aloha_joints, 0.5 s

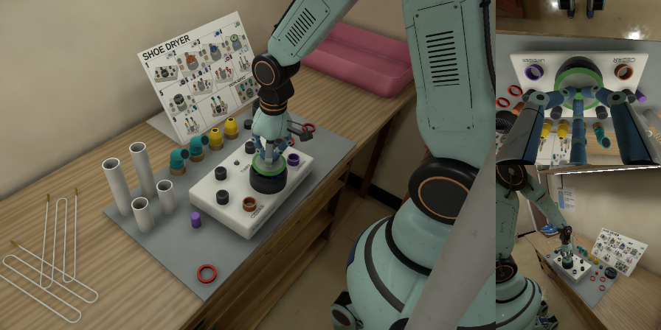R joints 2 14 129 0 31 -62, 361 -12 146, 0 -1 -100, 49 87 0, 11, tips 0 -13 146, 12 7 146, -12 7 146. Torso joints 306. Base. Camera 2 531 756, 44 -56 -70, -78 -62 1
[0.029, 0.249, 2.248, -0.005, 0.543, -1.088, 0.08, 0.000, -0.013, 0.146, 0.012, 0.007, 0.146, -0.012, 0.007, 0.146, 0.306, 0.000, 0.000, 0.000]

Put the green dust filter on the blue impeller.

[0.026, 0.281, 2.257, -0.020, 0.497, -1.072, 0.00, 0.000, -0.005, 0.142, 0.003, 0.002, 0.140, -0.002, 0.001, 0.140, 0.306, 0.000, 0.000, 0.000]
